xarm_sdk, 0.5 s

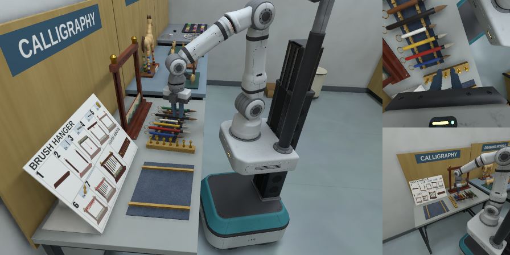R 413 63 149, -3 -2 -100, -84 54 1, 20. Base. Camera 507 957 687, -14 -82 -56, -99 16 2
arm.set_servo_cartesian([413.3, 62.7, 149.2, 179.2, -1.8, -122.4])
arm.set_gripper_position(152)
base.move(0.0, 0.0, 0.0)

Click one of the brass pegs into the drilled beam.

arm.set_servo_cartesian([367.7, 137.0, 96.0, 179.8, 0.1, -103.5])
base.move(-0.2, 0.0, 0.0)
